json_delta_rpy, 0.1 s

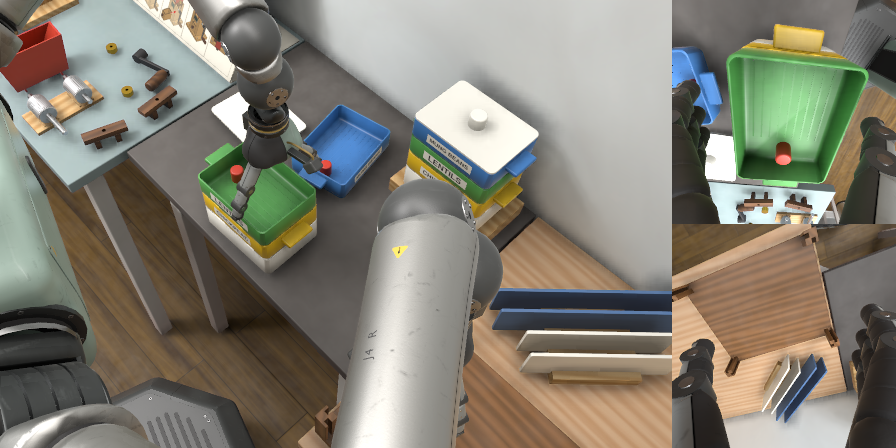R 448 -292 302, 0 0 -100, 0 100 0, 126, tips 0 -75 145, 23 74 147, 0 74 147, -23 74 147. L 444 126 163, -1 1 -100, -94 -33 0, 126, tips 0 81 142, 23 -78 144, 0 -78 144, -23 -79 144. Base. Camera 217 -479 1028, 27 47 -84, 88 -47 2

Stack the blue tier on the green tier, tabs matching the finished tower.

{"left": {"position": {"x": 8.4, "y": 4.9, "z": 5.2}, "rotation": {"roll": 0.0, "pitch": 0.0, "yaw": 3.9}, "index": {"index_x": 0.0, "index_y": -1.2, "index_z": -1.2}, "middle": {"middle_x": 0.0, "middle_y": -1.1, "middle_z": -0.5}}}
